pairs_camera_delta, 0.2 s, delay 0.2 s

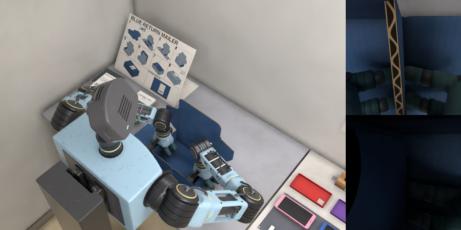R 136 287 1610, 13 72 68, -72 -40 57, 4, tips 19 -11 106, 19 9 103, -19 9 103, -19 -11 104. L -39 158 1711, 1 64 77, -73 -52 44, 0, tips 18 6 105, 19 -7 105, -19 -5 104, -19 7 104. Base. Camera 1410, 0 -64 -77

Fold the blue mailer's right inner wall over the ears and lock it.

R: position x=+2 y=+13 z=+11 rotation rx=+0.3 ry=-0.6 rz=+1.0 grip=+1 thumb thumb_x=+0 thumb_y=+1 thumb_z=+1 index index_x=+0 index_y=+3 index_z=+4 middle middle_x=+0 middle_y=+3 middle_z=+3 ring ring_x=+0 ring_y=+1 ring_z=+2 | L: position x=-2 y=+9 z=+8 rotation rx=-0.1 ry=-0.2 rz=+0.3 thumb thumb_x=+0 thumb_y=-9 thumb_z=-5 index index_x=+0 index_y=+13 index_z=-10 middle middle_x=+0 middle_y=+14 middle_z=-10 ring ring_x=+0 ring_y=-14 ring_z=-9 | base forward=+0 left=+0 turn_left=+0.0
